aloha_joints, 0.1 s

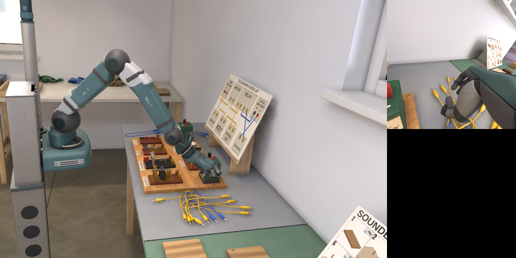R joints 33 34 111 -13 37, 595 -310 101, 42 15 -89, 47 -88 8, 11, tips 17 29 106, 17 66 108, 6 44 74. Torso joints 649. Base. Camera -13 -1443 755, 39 86 -33, 92 -39 7
[0.576, 0.600, 1.933, -0.232, 0.639, 0.12, 0.017, 0.029, 0.106, 0.017, 0.066, 0.108, 0.006, 0.044, 0.074, 0.649, 0.000, 0.000, 0.000]

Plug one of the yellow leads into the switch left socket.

[0.565, 0.678, 1.918, -0.293, 0.756, 0.12, 0.017, 0.029, 0.106, 0.017, 0.066, 0.108, 0.006, 0.044, 0.075, 0.649, 0.000, 0.000, 0.000]
